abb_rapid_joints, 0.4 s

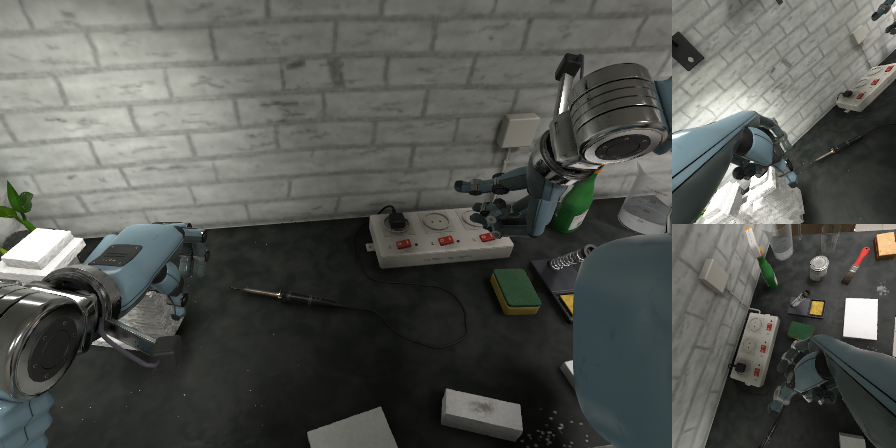R joints 151 65 -93 117 -74 78 15, 531 -9 281, 56 72 -41, 14 -57 -81, 58, tips 16 52 128, 26 126 127, 6 126 127, -9 63 71, -21 60 63. L joints -8 76 76 121 96 -85 10, 431 403 256, 13 -2 -99, -98 17 -13, 42, tips 16 -59 128, 26 -118 127, 6 -118 127, -9 -63 72, -20 -60 63. Torso joints 189. Camera 79 249 642, 76 -8 -65, -11 -99 0
T_ROB_R: MoveAbsJ [150.6,64.5,-92.8,116.5,-74.1,78.0,14.9], vmax, fine, tool0;
T_ROB_R: g_MoveTo 57.9;
T_ROB_R: Set_thumb [16.2,51.9,128.1];
T_ROB_R: Set_index [25.5,126.4,127.4];
T_ROB_R: Set_middle [6.5,126.1,127.2];
T_ROB_R: Set_ring [-9.3,62.9,71.4];
T_ROB_R: Set_little [-20.6,60.3,62.9];
T_ROB_L: MoveAbsJ [-8.4,75.9,76.4,121.0,95.6,-85.0,10.3], vmax, fine, tool0;
T_ROB_L: g_MoveTo 42.3;
T_ROB_L: Set_thumb [16.2,-59.2,127.8];
T_ROB_L: Set_index [25.5,-118.0,127.2];
T_ROB_L: Set_middle [6.3,-118.0,127.0];
T_ROB_L: Set_ring [-9.2,-62.9,71.6];
T_ROB_L: Set_little [-20.4,-60.5,63.1];
Set_torso [189.0];

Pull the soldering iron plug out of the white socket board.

T_ROB_R: MoveAbsJ [146.5,67.4,-93.5,114.0,-87.4,71.1,-26.8], vmax, fine, tool0;
T_ROB_R: g_MoveTo 57.6;
T_ROB_R: Set_thumb [16.2,51.6,127.7];
T_ROB_R: Set_index [25.5,126.5,127.4];
T_ROB_R: Set_middle [6.5,125.8,127.3];
T_ROB_R: Set_ring [-9.7,63.2,70.9];
T_ROB_R: Set_little [-19.8,60.4,62.8];
T_ROB_L: MoveAbsJ [-6.0,64.6,65.7,127.4,92.7,-73.0,0.9], vmax, fine, tool0;
T_ROB_L: g_MoveTo 42.4;
T_ROB_L: Set_thumb [16.1,-58.7,127.7];
T_ROB_L: Set_index [25.5,-118.2,127.2];
T_ROB_L: Set_middle [6.3,-117.5,127.1];
T_ROB_L: Set_ring [-9.7,-63.1,71.5];
T_ROB_L: Set_little [-19.5,-60.5,62.6];
